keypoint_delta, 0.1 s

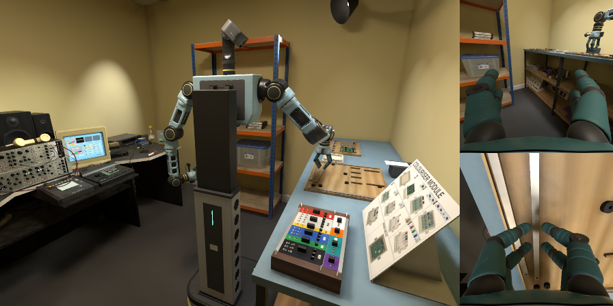R 565 496 1362, 0 100 0, 85 0 -52, 15, tips 19 -16 131, 19 16 131, -19 16 131, -19 -16 131. L -170 554 1461, 85 -10 51, 51 -4 -86, 112, tips 19 66 131, 19 -66 131, -19 -66 131, -19 66 131. Base. Camera 1401, -1 28 96, 100 2 0

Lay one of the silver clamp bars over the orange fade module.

R499500498496499503504499498i500500500m500500500r500500500 L500500500500500500500500500 B500500500
